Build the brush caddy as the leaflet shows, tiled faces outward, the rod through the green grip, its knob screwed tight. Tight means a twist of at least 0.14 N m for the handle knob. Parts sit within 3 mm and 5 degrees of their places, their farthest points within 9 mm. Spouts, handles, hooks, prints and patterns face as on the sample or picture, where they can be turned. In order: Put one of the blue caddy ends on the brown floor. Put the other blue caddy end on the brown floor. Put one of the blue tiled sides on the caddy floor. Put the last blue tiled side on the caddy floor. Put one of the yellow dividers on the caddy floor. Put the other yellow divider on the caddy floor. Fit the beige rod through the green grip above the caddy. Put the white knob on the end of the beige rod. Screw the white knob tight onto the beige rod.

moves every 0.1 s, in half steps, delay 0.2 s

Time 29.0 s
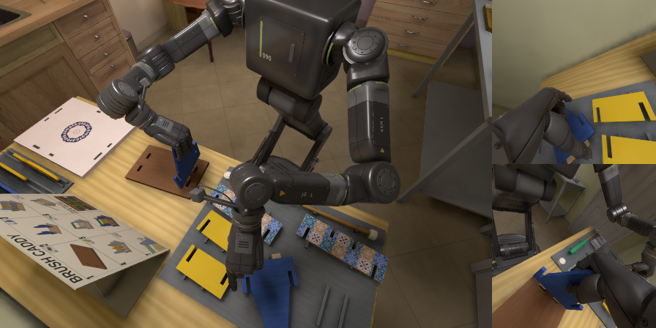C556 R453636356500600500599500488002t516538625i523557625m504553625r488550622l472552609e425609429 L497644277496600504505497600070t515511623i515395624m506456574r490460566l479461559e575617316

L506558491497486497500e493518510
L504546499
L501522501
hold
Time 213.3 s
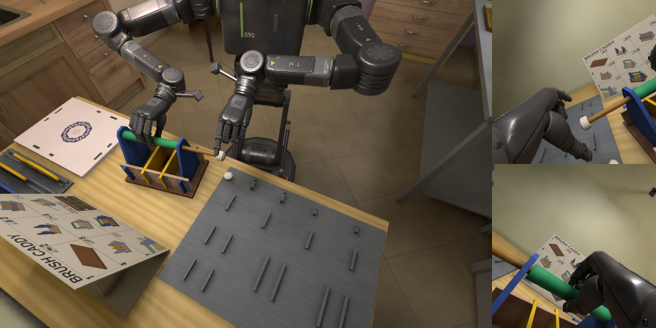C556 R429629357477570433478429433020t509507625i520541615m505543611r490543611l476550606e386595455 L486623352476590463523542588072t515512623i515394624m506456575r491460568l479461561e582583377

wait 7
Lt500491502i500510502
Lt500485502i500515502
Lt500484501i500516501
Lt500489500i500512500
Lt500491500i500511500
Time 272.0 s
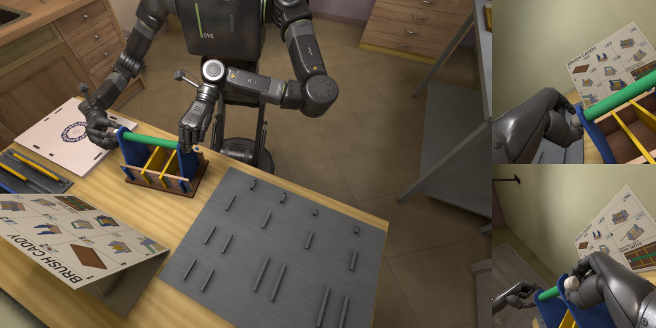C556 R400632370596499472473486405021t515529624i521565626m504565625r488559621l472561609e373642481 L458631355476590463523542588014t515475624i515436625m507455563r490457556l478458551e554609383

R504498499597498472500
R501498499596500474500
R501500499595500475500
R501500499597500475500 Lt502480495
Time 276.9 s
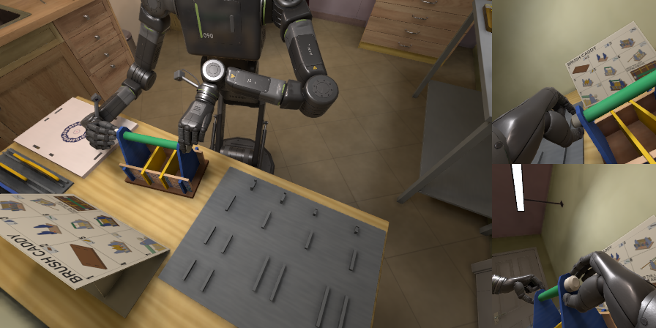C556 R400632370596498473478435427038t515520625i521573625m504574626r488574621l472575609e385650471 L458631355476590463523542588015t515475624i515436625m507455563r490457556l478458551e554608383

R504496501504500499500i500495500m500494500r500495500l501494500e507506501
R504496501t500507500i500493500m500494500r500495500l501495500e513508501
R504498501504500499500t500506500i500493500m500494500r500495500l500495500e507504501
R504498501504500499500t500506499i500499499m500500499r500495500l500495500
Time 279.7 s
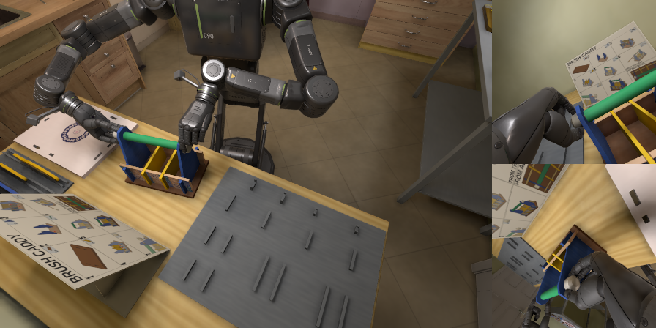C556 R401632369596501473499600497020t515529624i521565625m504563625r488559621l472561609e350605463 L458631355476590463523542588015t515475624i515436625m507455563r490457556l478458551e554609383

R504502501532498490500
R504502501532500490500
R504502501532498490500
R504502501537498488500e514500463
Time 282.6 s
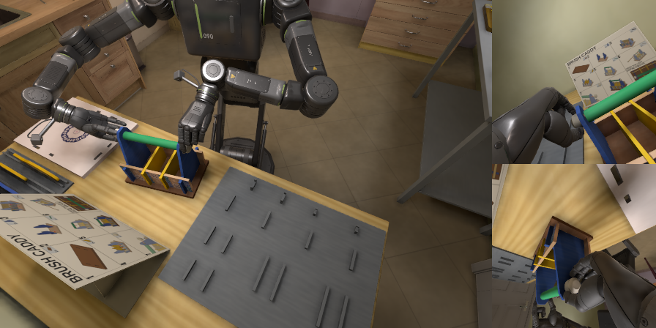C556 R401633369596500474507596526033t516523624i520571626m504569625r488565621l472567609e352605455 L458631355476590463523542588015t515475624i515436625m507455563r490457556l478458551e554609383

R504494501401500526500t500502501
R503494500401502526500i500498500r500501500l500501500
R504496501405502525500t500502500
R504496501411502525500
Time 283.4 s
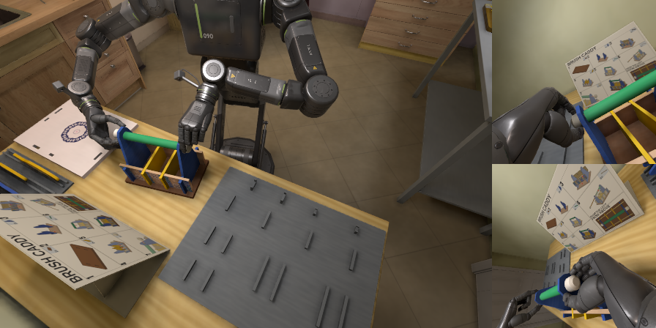C556 R401632369596500473475537411038t515521624i521574626m504573625r488574622l472576609e352615482 L458631355476590463523542588015t515475624i515436625m507455563r490457556l478458551e554609383

R500502503400502528500e628622455
R503502503403502528500
R504498501424502520500
R506500500463500509500
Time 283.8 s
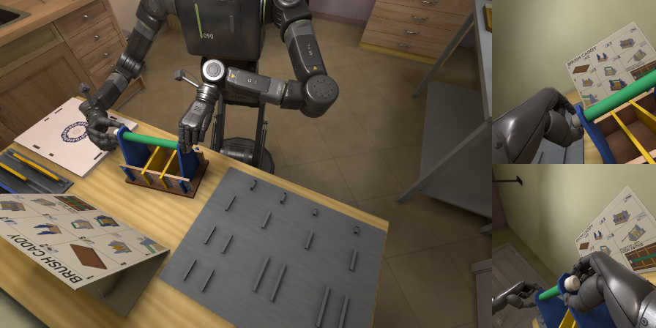C556 R401632370596499473474466410038t515521624i521573626m504573625r488574622l472576609e376645480 L458631355476590463523542588015t515475624i515436625m507455563r490457556l478458551e554609383

hold
hold
Ri500499500l500499500
R501496501t500504500i500494500m500495500r500495500l500495500
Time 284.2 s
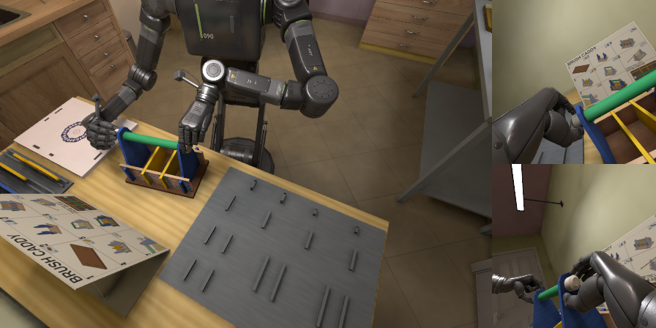C556 R401632370596498472478435427038t515521624i521573626m504573625r488574622l472576609e386651471 L458631355476590463523542588015t515475624i515436625m507455563r490457556l478458551e554609383

R501494501503500500500
R501496501504500499500t500504500i500494500m500495500r500495500l500495500
R501498501504500499500t500504500i500494500m500495500r500495500l500495500
R501498501506500500500t500504500i500499500m500495500r500495500l500495500
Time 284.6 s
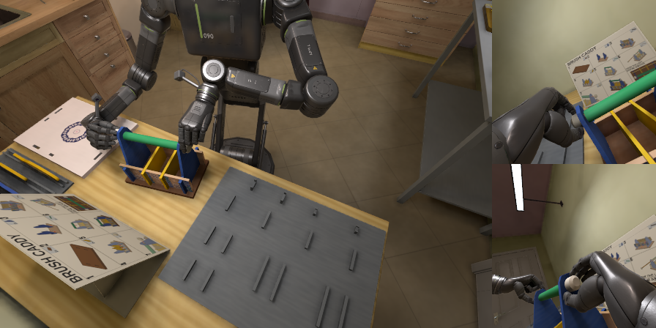C556 R401632370596498473478436426031t515523624i521569626m504570625r488570622l472572609e386651471 L458631355476590463523542588015t515475624i515436625m507455563r490457556l478458551e554609383

R501498501506500500500t500504500m500495500r500495500l500495500
R501498501504500499500t499500500i500497499m500499500r500494500l500494500
R504498501511500497500t500510498i500490498m500497499r500495500
R503498500542500488500t502520494i499485496m500494497e458476540
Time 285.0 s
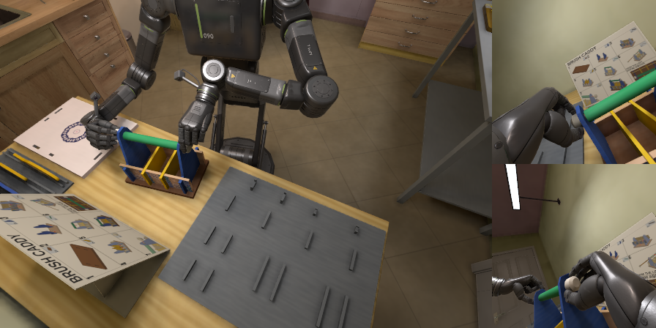C556 R401632370596498473477439424025t515527624i521567626m504566626r488564622l472566609e385651472 L458631355476590463523542588015t515475624i515436625m507455563r490457556l478458551e554609383

R501498501576498480500t503528490i499483495m501492497
R501498501593498474500m501492497
R503498500597498472500t503527490i499482494m501491497r500498500l500498500e376370535
R504498499599498474500m500490496
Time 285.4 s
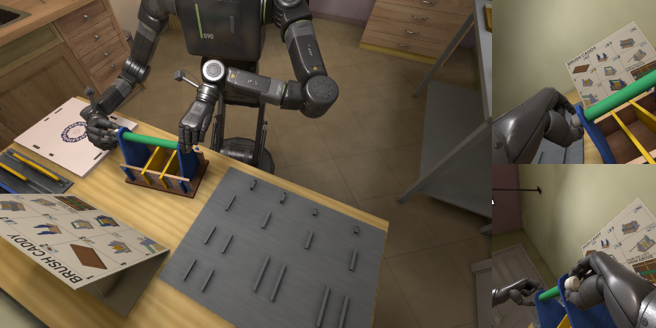C556 R401632370596499473474466409021t515529624i521565626m504565625r488560622l472562609e376645480 L458631355476590463523542588015t515475624i515436625m507455563r490457556l478458551e554609383

R504498499597498475500t503523492i498483495m500491497
R504500499595500475500t504526490i498482494m500490496
R503502500592500475500t504525491i498484495
R503502503593498474500t506527490i499484494
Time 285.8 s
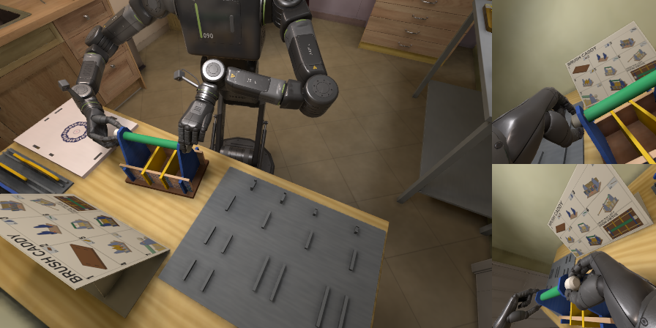C556 R401632369596499473476539411021t514529624i522564626m504565625r488558622l472560609e352615481 L458631355476590463523542588015t515475624i515436625m507455563r490457556l478458551e554609383

R503504503596498474500
R503498500469500509500t508528490
Rt511528490i498487496
hold
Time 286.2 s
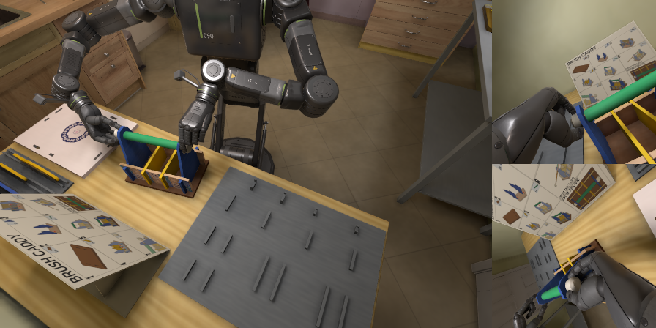C556 R401632369596499473488589456020t510528624i522561625m504565625r488558622l472560609e348602472 L458631355476590464523542588014t515475624i515436626m507455563r490457556l478458551e554609383

R501496501
Rt505527489i498484494
R501498499499502501500t502515495i499491497m500495498 Lt501488498i502512497
R501500499t500501500i500499500m500499500 Lt500499500i500501500
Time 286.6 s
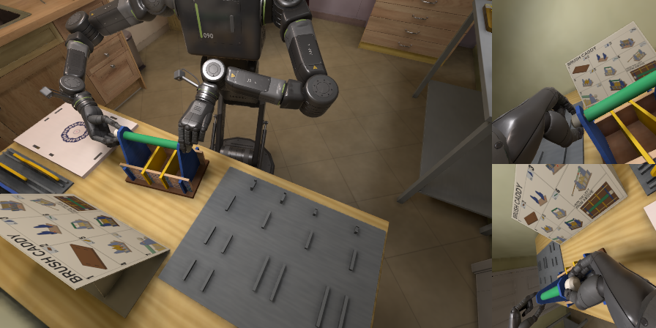C556 R401632369596499473481570431020t516529624i522563626m503564625r488558621l472560609e348604476 L458631355476590463523542588014t515475624i515436625m507455563r490457556l478458551e554609383

R501500499497502500500t500499500i501501500m500501500r500501500l500501500 Lt500501500i500499500
R501500499496502501500t501500500i500502500m500502500r500502500l500502500 Lt500501500i500499500
R503500500484500504500t501500500i500503500m500503500r500503500l500503500 Lt500502500i500498500
R504498501462500510500t501499500i500503500m500503500r500503500l500503500 Lt500502500i500498500
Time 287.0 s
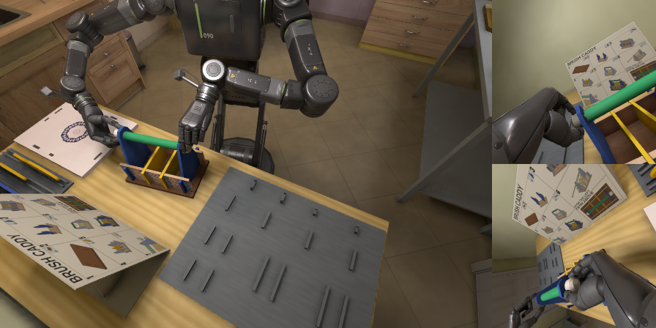C556 R401632369596499472480569430023t515526625i522564626m503565625r488558622l472560609e348604477 L458631355476590463523542588017t515476625i515434626m507455563r490457556l478458551e554609383

R504498501445500516500t500495499i500508500m500508500r500510500l500510500 Lt500505499i500493499m500500502r500501502l500501501
R504498501436502519500t499494499m501506500r500510500l500511500 Lt500503500m500502507r500502506l501502505
R501498501448502516500r500511500l500511500 Lt501500500i500496500m500502508r500501504l501501504
R500498503473502507500t499499500 Lm500501507r500503504l501502504
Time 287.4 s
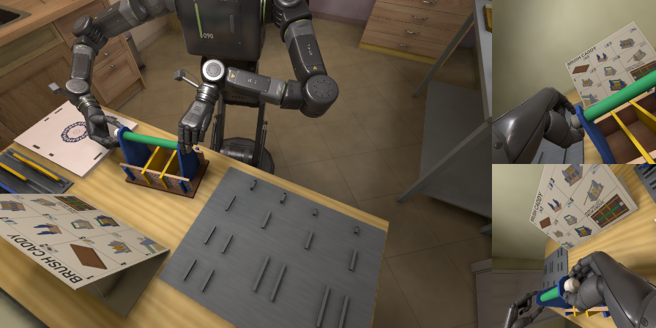C556 R401632369596499472476549416031t516523624i522568626m503569625r488563622l472565609e350610480 L458631355476590463523542588021t514479624i515431626m507455563r490457556l478459551e554609383

Rl501503500 Lm500499505r500502504l500501504
R503498500
R503498500500500500500 Ll500499503
Rt500505500i500493499m500495500r500495500l500495500 Lt500495500i500506500m500500501r500499502
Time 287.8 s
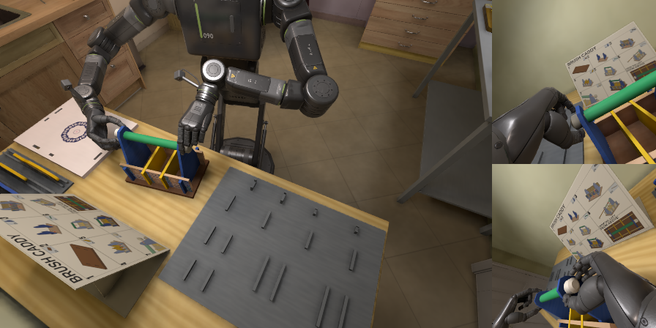C556 R401632369596499471473526407039t515519624i521573626m504573625r488574622l472576609e355620483 L458631355476590463523542588023t515479624i515427626m507457572r490460562l479461556e554609383

R503498503 Lr500499502l501500501
R503500503m500495500r500495500l500495500 Lt499495500i500506500
Rt500503500i500496500m500495500r500495500l500495500 Lt499501500i500507500
R503498500503500500500t500503500m500495500r500495500l500495500 Lt500501500
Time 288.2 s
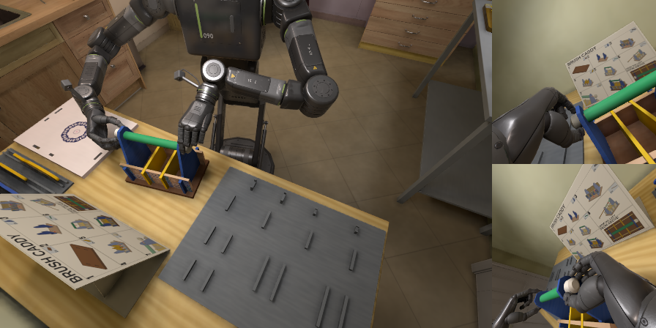C556 R401632369596499471473526407031t515523624i521568625m504570625r488570622l473572609e355620483 L458631355476590463523542588018t515476625i515431626m507456574r490460565l479461559e554609383

Rt500499500i500497500m500495500r500495500l500495500 Lt501487497i502512496m500500499r500500499l500500499
Ri499496500m500495500r500495500l500495500 Lt503471491i504523491m500500497r500500497l500500498
R501498501501500499500i499501500m500495500r500495500l500495500 Lt505460483i507534483l501500497
R501498501t500501500i500501500m500499500r500495500l500495500 Lm500500497r500500497
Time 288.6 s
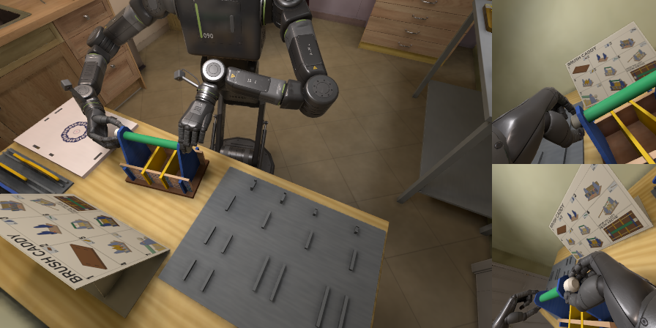C556 R401632369596499471473527408025t515524624i522565625m504564625r488564622l472566609e355620483 L458631355476590463523542588015t515476625i515436626m507456574r490460566l479461559e554609383

R501498501503500500500t501515497i500494498m500498498 Lt504462484i507534483m500500497r500500497l501500497
Rt503528492i500486496m500494497 Lm500500497r500500497
Rt503527492m500493497 Li507535483m500500497r500500497l500500498
R503498500507500499500i499485496m500491497r500499500l500499500 Lm500500497r500500497l500500498
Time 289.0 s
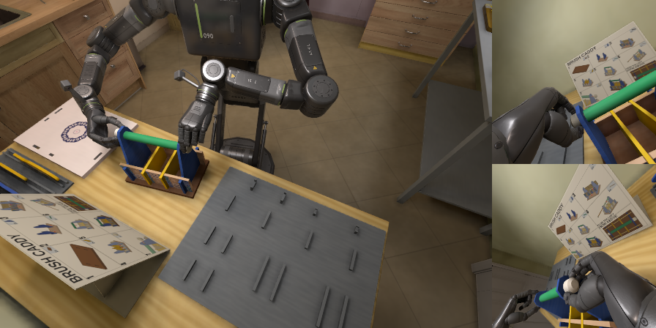C556 R401632369596499471473528408024t515524624i521564625m504562626r488558622l472560609e355619483 L458631355476590463524542588013t515473624i515436625m507456570r490460562l479461556e554609383

R503498500518500496500i499485495
R501498499527498493500t503526491i499484494m501490496r500499500l500499500 Lm500500497r500499498l500499498
R503498500528498491500t505530488i499482493m501489495
R503498500530500493500t507534486i498481493m501488495
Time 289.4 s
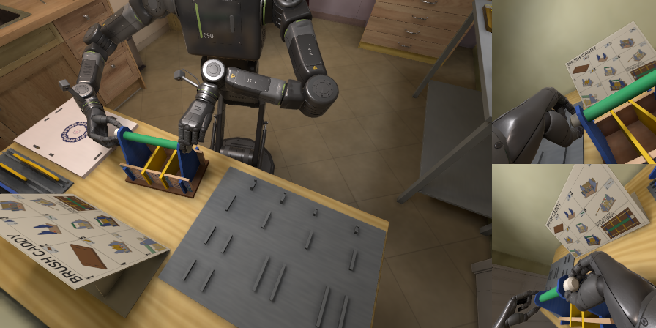C556 R401632369596499471473534410021t514527624i522563625m503562626r488557622l472559609e353616482 L458631355476590463523542588013t515474624i515436625m507456566r491460559l479461553e554609383

R503498500531500491500t509536485i498481492 L503498500m500499498r499499499l500499499
R503498500524500493500m501487494
R503500500513500496500t512535485
R501500501 Lr500499499l500499499
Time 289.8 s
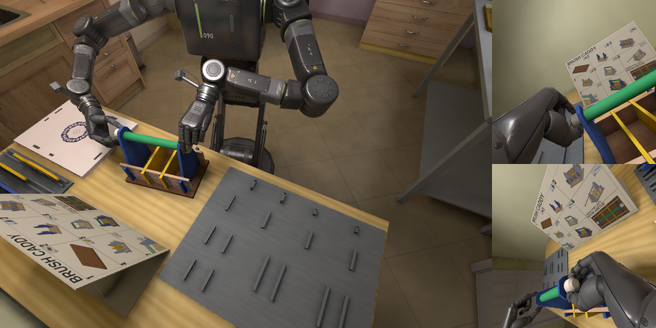C556 R401632369596499472477554419020t509527624i522562625m504563626r488557622l472559609e349607479 L458631355476590464523542588013t515473624i515435625m507456564r490459557l479460552e554608383

Rt514535485i497482493
hold
Rt515535485m499486494
hold
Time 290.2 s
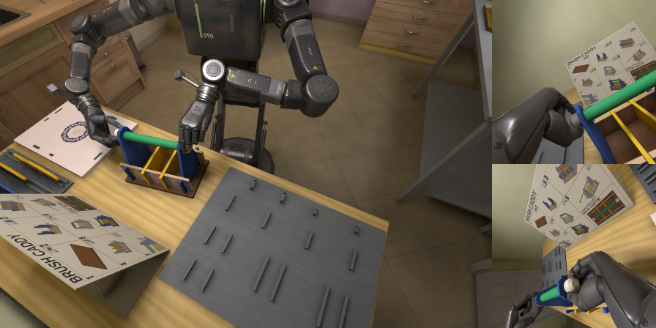C556 R401632369596499471478559422020t509528623i523561625m505563626r488557622l472559609e349606479 L458631355476590464524542588013t515473624i515435625m507455563r490458556l478458551e554608383

hold
Rt514536484i498480492
L503500497
hold
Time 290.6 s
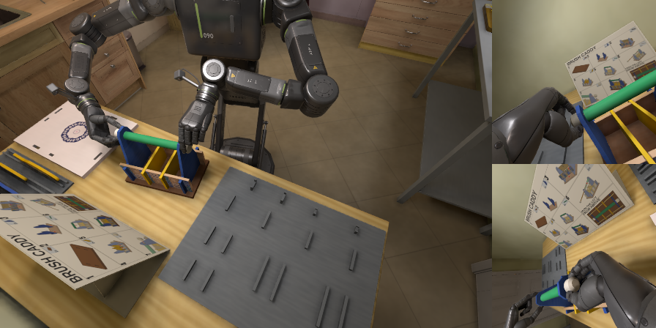C556 R401632369596499471478559422020t511527624i522562625m503563626r488557622l472559609e349606479 L458631355476590464524541588013t515472624i515435626m507455563r490458556l478458551e554608383

hold
Rt512530489i499484494m501489495 Lt503471489i506530487r500499500
Rt505512497i499494498m500496498 Lt501488497i502512497
Rt500499500i500501500m500501500 Lt500501500i500499500r500501500
Rt500499500i500501500m500501500r500502500l500502500 Lt500501500i500499500r500501500
Rt500499500i500502500m500502500r500503500l500503500 Lt500502500i500499500
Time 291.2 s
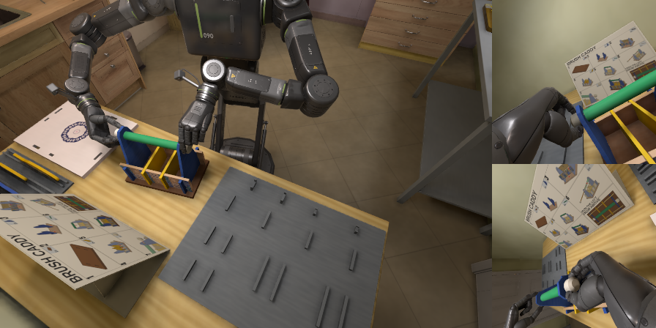C556 R401632369596499471478559422022t512526624i521563625m503563626r488557622l472559609e349606479 L458631355476590464524541588014t515473624i515434626m507455563r490457556l478458551e554608383

Rt501499500i500502500m500503500r500503500l500503500 Lt500502500i500498500
Rt501497500i500505500m500506500r500506500l500506500 Lt500504500i500496500m500500501r500500501l500500501
Rt503492500i500510500m500510500r500516500l500511501 L501500501t500510500i500491499m500501505r500500503l500501504
Rt503489500i500514500m501513500r500520500l500517500 Lt500513500i500487499m499501506r500501503l501503504
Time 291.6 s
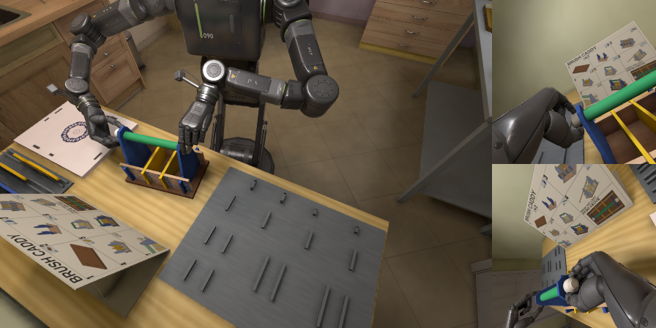C556 R401632369596499472478559423027t511523624i521565625m503566626r488560622l472562609e349606479 L458631355476590463523542588018t515476624i515431626m507455563r490458556l478458551e554609383

Rt502489500i500514500m501513500l499517500 Lt500511500i500489499m499500506r500501507l500501504
Rt501493500r500510500l501513499 Lt500506500m500500506r500501505l500500502
Rr500505500 Li500498500m500500505r500500504l500500502
Lr500500502
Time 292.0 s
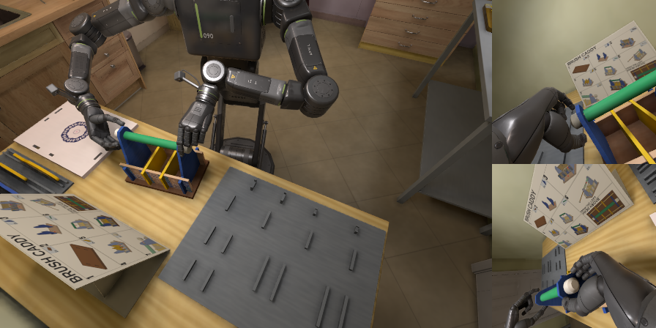C556 R401632369596499472478559423054t514512624i521581626m504581626r488580622l472581610e349606479 L458631355476590463523542588037t515489624i515418625m506456569r490460562l478460555e554609383

Rl500501500 Lm500500502r500500502l500500502
hold
Lr500500501l501500502
R501498501 L504494501l501501502
R487496504 L509478508
R469496512499500501500 L516460515
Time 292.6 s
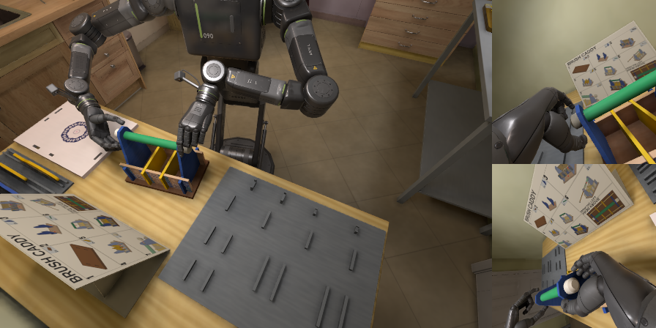C556 R401632369596499472478559423058t515510624i522583625m504583626r488583622l473586609e349606479 L458631355476590463523542588039t515490624i515417625m506456574r490460566l478460558e554609383

R452490520 L533448521
R444484529497502500500 L554446522501500499500
R449474534 L568456516e559468508
R463470534e495468531 L571472508
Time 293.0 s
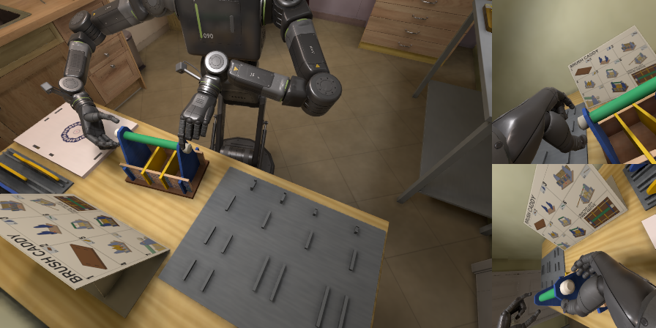C556 R394632371596499471477559422058t515510624i522583625m504583626r488583622l473586609e348604482 L461624357476590463523542588039t515490624i515417625m506456574r490460566l479461560e556606383

R476470527e499482527 L561484504
R483476520e499484518 L545488502
R492486511e499488510 L525494500
Re500498503
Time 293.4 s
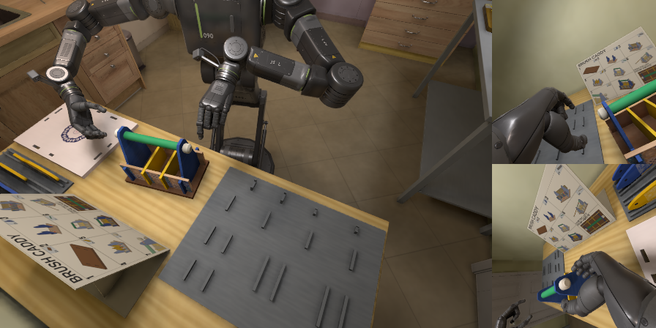C556 R385626378596499470477558422058t515510624i522583625m504583626r488583622l473586609e347598488 L475618360476590464523542588039t515490624i515417625m506456574r490460566l479461560e569601386

hold
hold
hold
hold
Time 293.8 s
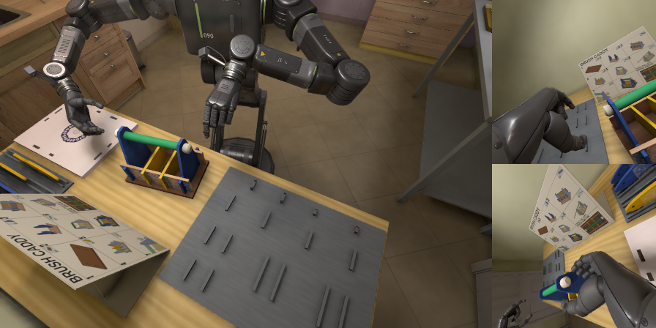C556 R384625379596499471477558422058t515510624i522583625m504583626r488583622l473586609e347596490 L478617360476590464524541588039t515490624i515417625m506456574r490460566l479461560e572600387

hold
hold
hold
hold
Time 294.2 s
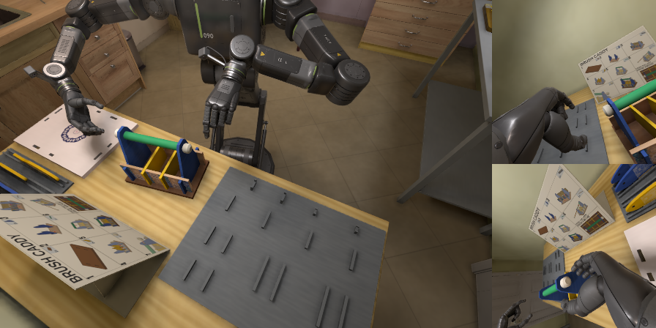C556 R384625379596499471477558422058t515510624i522583625m504583626r488583622l473586609e347596490 L478617360476590464524541588039t515490624i515417625m506456574r490460566l479461560e572600387

hold
hold
hold
hold
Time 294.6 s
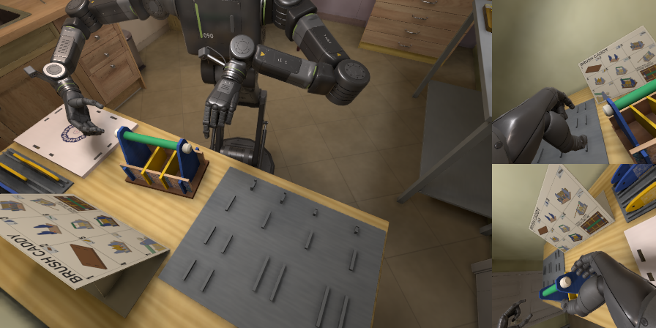C556 R384625379596498471477558422058t515510624i522583625m504583626r488583622l473586609e347596490 L478617360476590464524541588039t515490624i515417625m506456574r490460566l479461560e572600387

done
